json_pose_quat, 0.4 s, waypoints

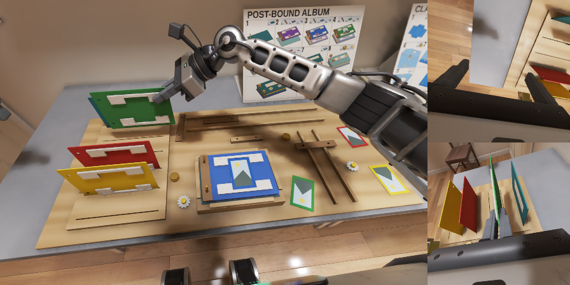R 499 81 176, 1 84 -55, 100 -1 0, 5. L 434 435 215, 0 0 -100, -1 -100 0, 110. Base. Head -7 52. Camera 115 -9 463, 61 -8 -79, -12 -99 0
{"right": {"position": [0.499, 0.081, 0.176], "rotation": [0.334, -0.626, -0.618, -0.338], "gripper": 0.005}, "left": {"position": [0.434, 0.435, 0.215], "rotation": [0.001, 1.000, -0.007, -0.002], "gripper": 0.110}, "base": [0.000, 0.000, 0.000], "head": [-0.123, 0.905]}

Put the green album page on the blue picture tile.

{"right": {"position": [0.496, -0.033, 0.212], "rotation": [0.342, -0.630, -0.614, -0.330], "gripper": 0.000}}
